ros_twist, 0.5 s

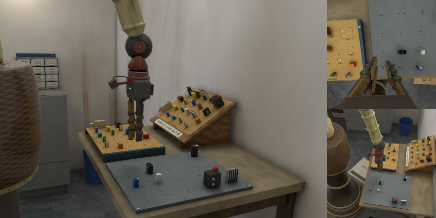R 429 -245 105, 1 1 -100, -32 -95 -1, 22. Camera -152 -984 412, 67 71 -23, 73 -68 4

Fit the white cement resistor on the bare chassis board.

twist: {linear: {x: -0.055, y: -0.244, z: -0.073}, angular: {x: -0.01, y: 0.00, z: 0.02}}
gripper: {position: 0.022}
